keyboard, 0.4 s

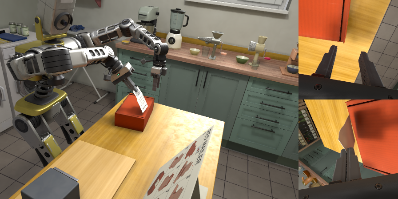R -23 465 968, 67 74 -5, -71 67 23, 0. L 88 511 1121, -1 100 -5, 32 5 95, 40. Base. Camera 648, 5 47 88, 99 -10 0

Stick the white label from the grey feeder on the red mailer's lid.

R> d8 w16 q4
